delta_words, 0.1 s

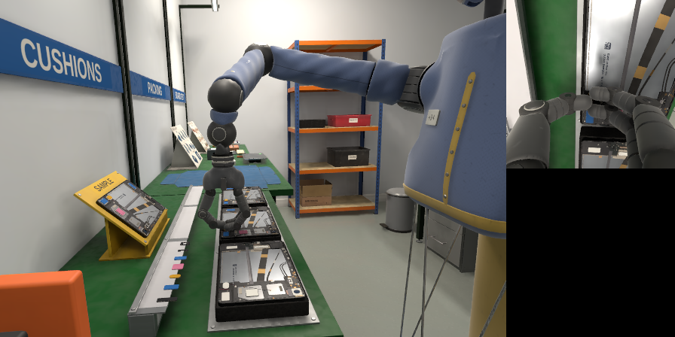R -85 324 843, -1 100 0, 100 1 8, 0, tips 0 -9 157, 15 7 159, -15 6 159. Base. Camera 1163, -1 18 98, 100 3 0

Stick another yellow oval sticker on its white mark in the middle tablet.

R left 4 up 12 near 6 ccw 5 open 11t500490501i500510501m500511501 B500500500
